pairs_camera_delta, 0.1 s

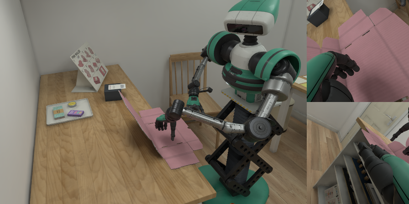R 254 100 1465, -1 99 11, -14 11 -98, 29, tips 55 104 74, 27 143 97, 4 154 102, -17 144 97, -39 121 88. L 73 150 1194, 1 87 48, 38 44 -81, 75, tips 15 -2 125, 21 -92 125, 4 -92 125, -13 -93 122, -27 -94 107. Base. Camera 1605, -2 -88 -47

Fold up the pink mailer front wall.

R: position x=+5 y=+24 z=+7 rotation rx=-0.3 ry=+0.7 rz=+0.8 grip=-1 thumb thumb_x=+0 thumb_y=+0 thumb_z=+0 index index_x=+0 index_y=+0 index_z=+0 middle middle_x=+0 middle_y=+0 middle_z=+1 little little_x=-1 little_y=+2 little_z=-3 | L: position x=-8 y=-3 z=+23 rotation rx=+0.1 ry=-0.1 rz=+0.2 grip=+1 thumb thumb_x=+0 thumb_y=+0 thumb_z=+0 index index_x=+0 index_y=+0 index_z=+0 middle middle_x=+0 middle_y=-1 middle_z=+0 ring ring_x=+0 ring_y=+0 ring_z=+0 | base forward=+0 left=+0 turn_left=+0.0
